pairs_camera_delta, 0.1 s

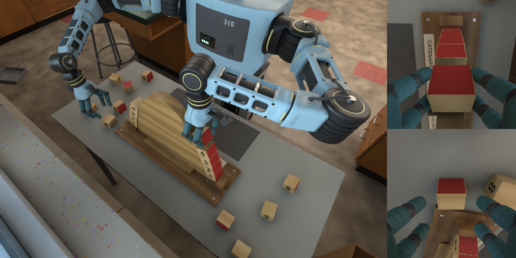R -381 -80 919, 31 67 67, 38 -74 56, 56, tips 18 -36 131, 19 36 131, -19 36 131, -19 -36 131. L 25 18 667, 7 65 76, -62 62 -48, 40, tips 18 28 131, 19 -28 131, -19 -28 131, -19 28 131. Base. Camera 1520, -1 -61 -79

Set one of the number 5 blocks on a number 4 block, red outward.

R: position x=-3 y=+2 z=+5 rotation rx=+0.4 ry=+0.7 rz=+1.2 grip=+1 index index_x=+0 index_y=+0 index_z=+0 middle middle_x=+0 middle_y=+0 middle_z=+0 ring ring_x=+0 ring_y=+0 ring_z=+0 | L: position x=+0 y=+0 z=+0 grip=-15 thumb thumb_x=+0 thumb_y=-8 thumb_z=-2 index index_x=+0 index_y=+13 index_z=-3 middle middle_x=+0 middle_y=+13 middle_z=-3 ring ring_x=+0 ring_y=-13 ring_z=-3 | base forward=+0 left=+0 turn_left=+0.0
